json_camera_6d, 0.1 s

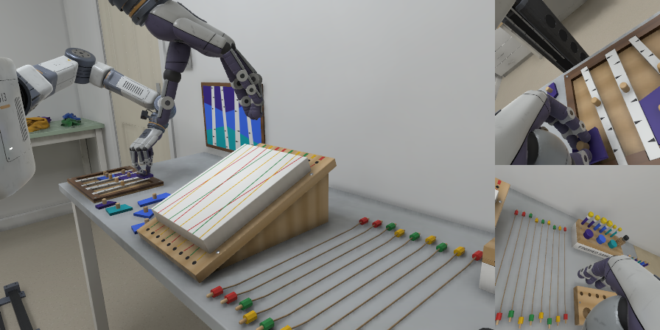R -52 -70 511, 5 96 27, 97 -11 22, 96, tips 15 -12 123, 21 106 124, 4 106 125, -13 107 122, -28 104 102. L -344 15 1291, 7 96 25, 65 -24 72, 6, tips 15 -35 124, 23 -56 125, 6 -56 125, -10 -41 64, -21 -39 58. Base. Camera 397, -5 -96 -27
{"right": {"position": [-0.052, -0.070, 0.511], "rotation": [-0.237, -0.247, 0.940, 0.970, -0.112, 0.215], "gripper": 0.096, "thumb": [0.015, -0.012, 0.123], "index": [0.021, 0.106, 0.124], "middle": [0.004, 0.106, 0.125], "ring": [-0.013, 0.107, 0.122], "little": [-0.028, 0.104, 0.102]}, "left": {"position": [-0.344, 0.015, 1.291], "rotation": [-0.759, -0.114, 0.641, 0.648, -0.237, 0.724], "gripper": 0.006, "thumb": [0.015, -0.035, 0.124], "index": [0.023, -0.056, 0.125], "middle": [0.006, -0.056, 0.125], "ring": [-0.010, -0.041, 0.064], "little": [-0.021, -0.039, 0.058]}, "base": [0.000, 0.000, 0.000]}

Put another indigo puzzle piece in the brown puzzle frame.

{"right": {"position": [-0.052, -0.070, 0.511], "rotation": [-0.237, -0.247, 0.940, 0.970, -0.112, 0.215], "gripper": 0.096, "thumb": [0.015, -0.012, 0.123], "index": [0.021, 0.106, 0.124], "middle": [0.004, 0.106, 0.125], "ring": [-0.013, 0.107, 0.122], "little": [-0.028, 0.104, 0.102]}, "left": {"position": [-0.344, 0.019, 1.291], "rotation": [-0.756, -0.102, 0.646, 0.651, -0.218, 0.727], "gripper": 0.002, "thumb": [0.015, -0.037, 0.124], "index": [0.024, -0.054, 0.125], "middle": [0.006, -0.055, 0.125], "ring": [-0.010, -0.041, 0.064], "little": [-0.021, -0.039, 0.058]}, "base": [0.000, 0.000, 0.000]}
